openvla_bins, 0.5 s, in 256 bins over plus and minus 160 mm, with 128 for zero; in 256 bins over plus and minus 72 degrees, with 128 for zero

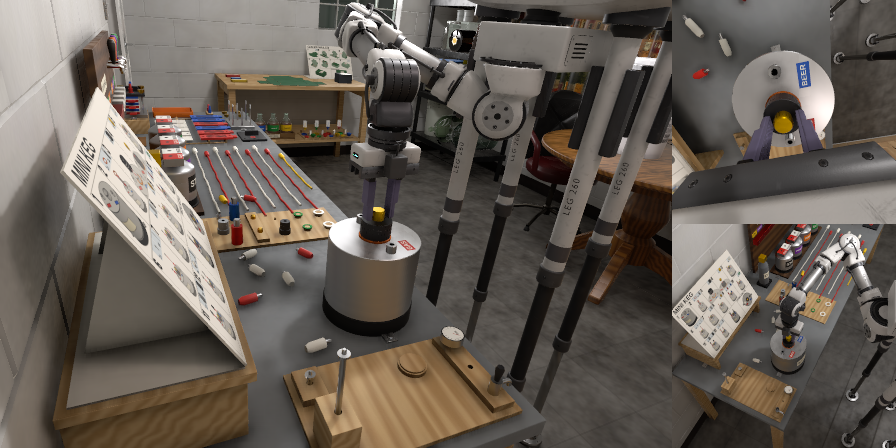R 76 -23 771, -7 90 43, 91 -12 40, 33. Base. Camera 518, 7 -90 -43

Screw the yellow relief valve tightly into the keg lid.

128 128 128 131 94 111 71 128 128 128
